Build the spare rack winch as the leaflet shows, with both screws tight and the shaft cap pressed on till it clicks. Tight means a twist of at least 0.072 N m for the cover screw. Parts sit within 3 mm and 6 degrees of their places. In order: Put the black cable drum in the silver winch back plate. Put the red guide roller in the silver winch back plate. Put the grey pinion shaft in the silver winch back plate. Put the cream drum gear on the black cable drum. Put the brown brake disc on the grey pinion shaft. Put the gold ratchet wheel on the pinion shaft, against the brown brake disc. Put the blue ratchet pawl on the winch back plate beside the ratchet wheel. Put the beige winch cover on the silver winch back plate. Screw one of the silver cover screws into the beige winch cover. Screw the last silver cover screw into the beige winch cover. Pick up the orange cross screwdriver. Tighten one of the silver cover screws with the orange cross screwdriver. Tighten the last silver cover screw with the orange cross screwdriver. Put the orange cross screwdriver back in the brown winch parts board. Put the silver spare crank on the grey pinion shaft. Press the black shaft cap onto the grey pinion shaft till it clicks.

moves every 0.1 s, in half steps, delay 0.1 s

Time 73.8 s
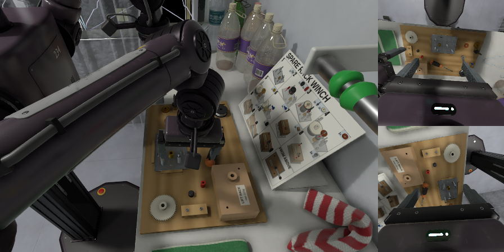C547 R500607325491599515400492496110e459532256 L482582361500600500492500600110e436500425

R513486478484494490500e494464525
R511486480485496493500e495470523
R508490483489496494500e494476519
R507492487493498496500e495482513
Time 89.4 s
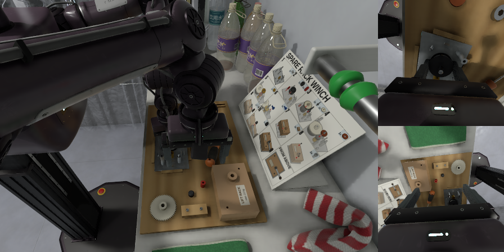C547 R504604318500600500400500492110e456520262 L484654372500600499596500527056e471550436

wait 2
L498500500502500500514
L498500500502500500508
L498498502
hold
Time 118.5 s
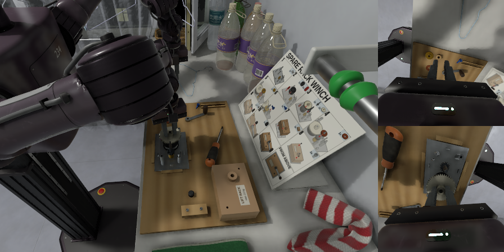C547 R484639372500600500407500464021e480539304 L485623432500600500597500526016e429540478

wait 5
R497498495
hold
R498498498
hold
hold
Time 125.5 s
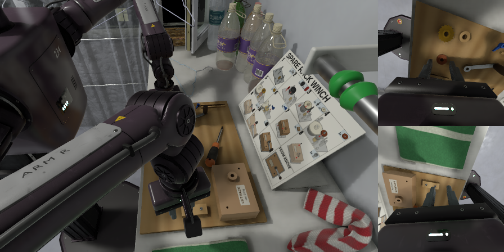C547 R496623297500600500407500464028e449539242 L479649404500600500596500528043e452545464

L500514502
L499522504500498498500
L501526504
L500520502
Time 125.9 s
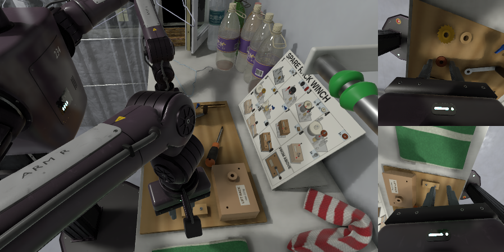C547 R496623297500600500407500464028e449539242 L479653405500600500596500529043e453547464

L500510502
L498504502
L498500500500500500460
L498498500500500500460
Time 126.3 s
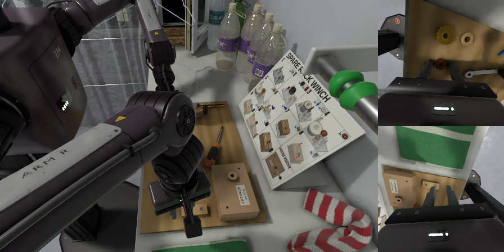C547 R496623297500600500407500464028e449539242 L479655405500600500596499529043e454549464

L498500502500500500460
hold
L498498502500500500465
hold
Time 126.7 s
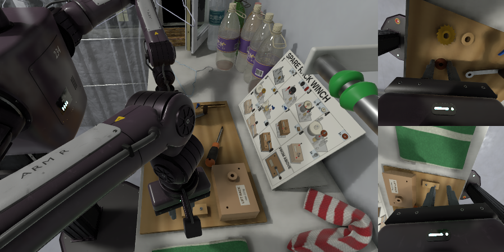C547 R496623297500600500407500464028e449539242 L479655405500600500596500529030e454549464

hold
L498492500
L498482500e496484501
L498458498e492474498
L498436491e487466501
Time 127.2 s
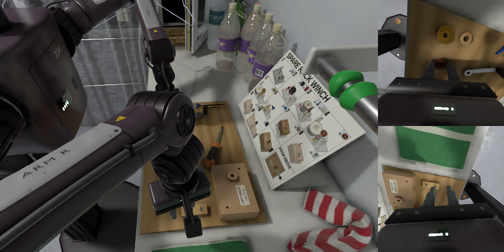C547 R496623297500600500407500464028e449540242 L479652405500600500596500529030e454547464

L500422471e497462487
L506422446500498500500e514462466
L510438418e536466438
L512456396500498500500e551476415
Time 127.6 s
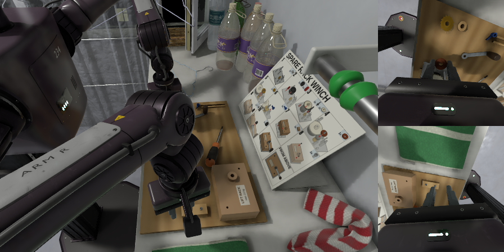C547 R496623298500600500407500464028e449540242 L480636396501600500595499530030e453539461

L513476384500496500500e556486402
L513492384e551496399
L510498398498498500500e539504406
L508498416498498500500e527506422
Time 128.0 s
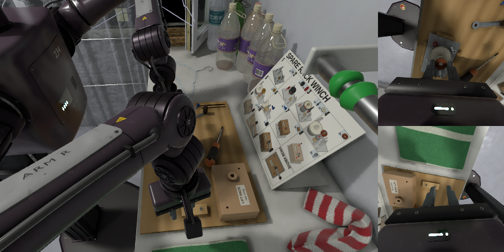C547 R496624297500600500407500464028e449539242 L484632371500600501595500532030e464535440

L504498444
L501500467
L501500486
hold
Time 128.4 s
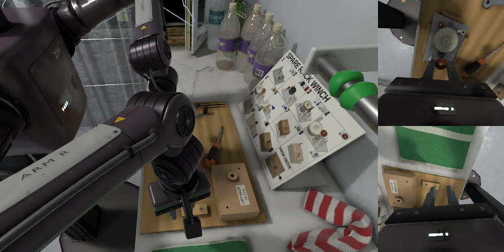C547 R496623297500600500407500464028e449539243 L485632359500600500595500533030e469536427

hold
L498498502
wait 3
L497500503
L497504503
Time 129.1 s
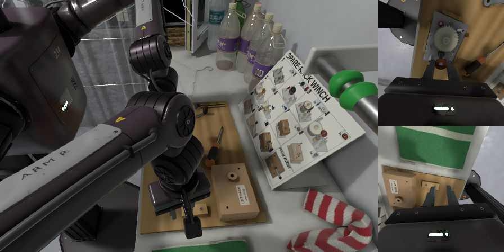C547 R496623297500600500407500464028e449539242 L485632359500600500595500533030e469536426

L497508503
L497510503
L497510503
L497510503
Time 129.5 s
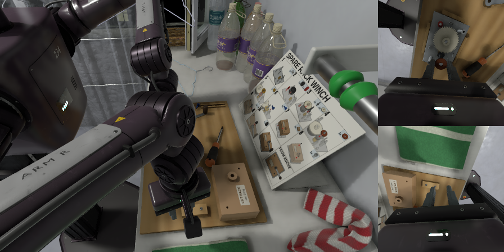C547 R496623297500600500407500464028e449539242 L485634359500600500595500533030e469537427

L498510502
L498510502
L498508502
L498508502
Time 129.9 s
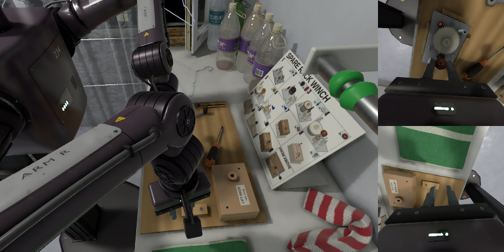C547 R496623297500600500407500464028e449539242 L485636359500600500595500533030e470539426

L498510502
L498510502
L498510502
L497510503
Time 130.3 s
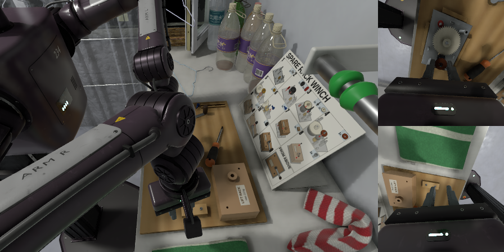C547 R496623297500600500407500464028e449539242 L485639359500600500595500533030e470540426

L499510504
L500508502
L498508502
L496510501
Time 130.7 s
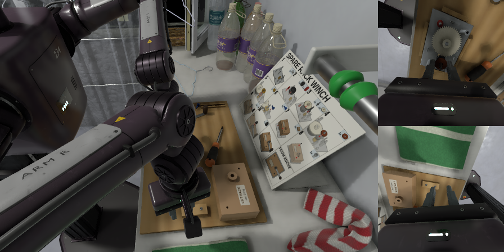C547 R496623297500600500407500464028e449539242 L485641359500600500595500533030e471541426

L498510502
L498510502
L498510502
L498510502
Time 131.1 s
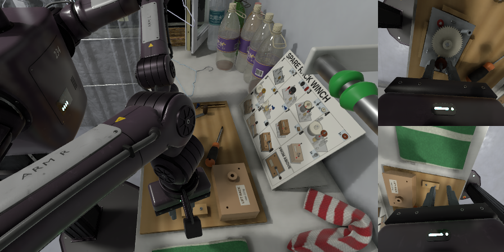C547 R496623297500600500407500464028e449539242 L485644359500600500595500533030e471543425

L498510502
L498510502
L498508502
L498508502e501500494
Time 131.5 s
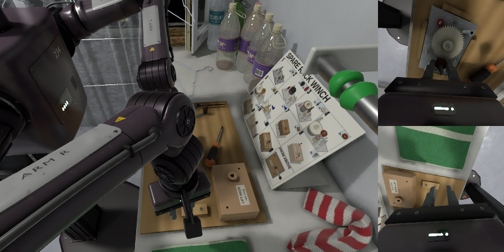C547 R496623297500600500407500464028e449539242 L485646359500600500595500533030e472544425

L498506502
L500504502
hold
hold
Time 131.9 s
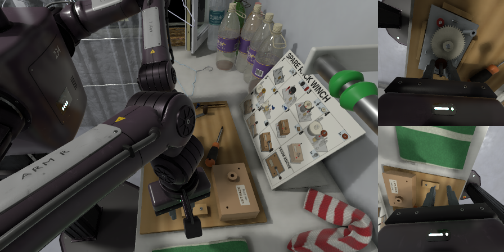C547 R496623297500600500407500464028e449539242 L485647359500600500595500533030e472544424

hold
hold
L498500502500498500515
L498500502500498500508
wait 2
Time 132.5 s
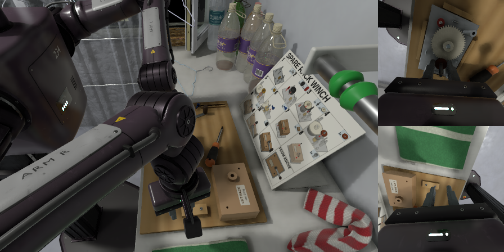C547 R496623297500600500407500464028e449539243 L485647359500600500594500533030e472545424

hold
hold
L498494502
L498486502
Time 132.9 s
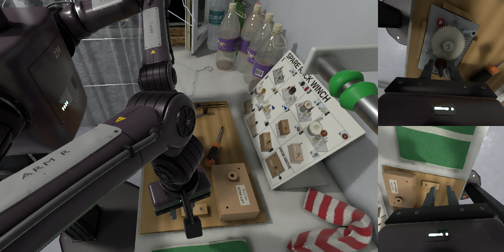C547 R496623297500600500407500464028e449539243 L485648359500600500594500533038e472545424

L498470502
L497448503
L497436503
L498442502
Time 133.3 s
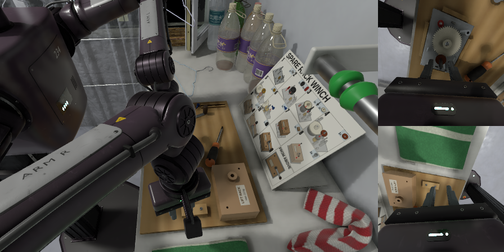C547 R496623297500600500407500464028e449539242 L485639359500600500594500533038e471541426

L497458503500500500491
L495476511500498500500
L493494531500490500500e491492525
L490506557500482500500
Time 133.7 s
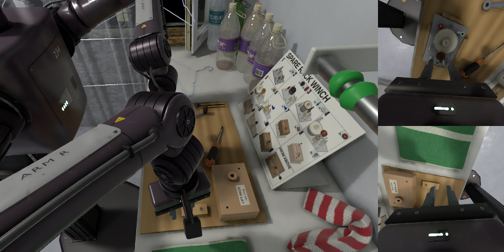C547 R496623297500600500407500464028e449539242 L485631361500600500594500535030e469537428

L486514585500474500500
L481524606500466500500
R497498503 L477530616500462500500e460520600
L476532618500462500500e450522600
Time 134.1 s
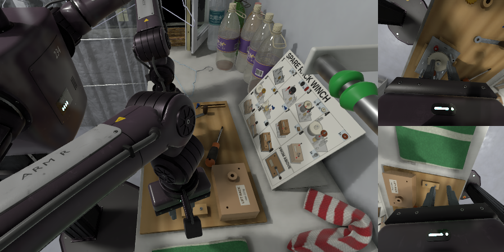C547 R496623297500600500407500464028e449539243 L482636381500600500584500555029e464539444

L478532618500462500500e440528597
L478534618500462500500e431530591
L480532610500464500500
L481526596500470500500
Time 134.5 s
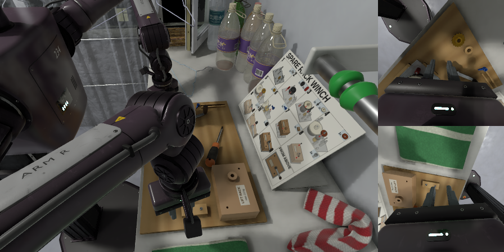C547 R496623297500600500407500464028e449539242 L477643407500600500564500577029e450544466

L484520572502478500500
L490512545502486500500
L495506521502492500500
L498502508
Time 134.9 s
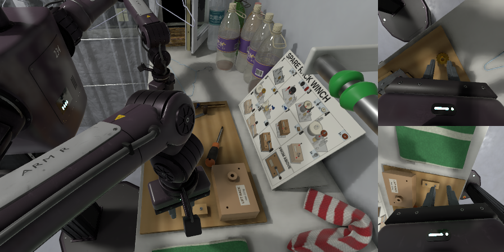C547 R496623298500600500407500464028e449539242 L475647421500600500551500586029e437550477

hold
L498498500
hold
hold
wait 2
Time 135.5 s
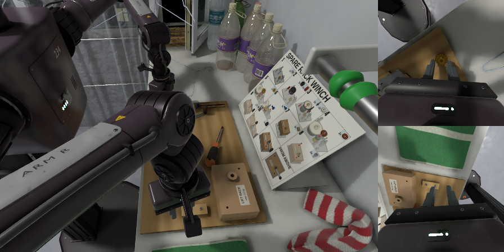C547 R496623298500600500407500464028e449539243 L475647421500600500551500586029e437551478

L500506500
L500514500
L500524500
L500528500
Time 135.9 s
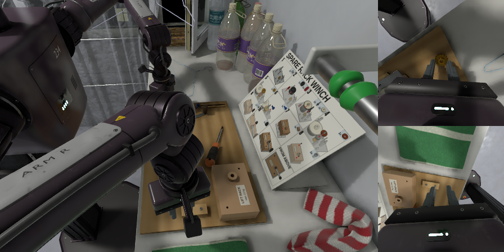C547 R496623297500600500407500464028e449539243 L475650421500600500551500586029e437551478

L498520500e509502496
L498510502
hold
L498500500500500500471
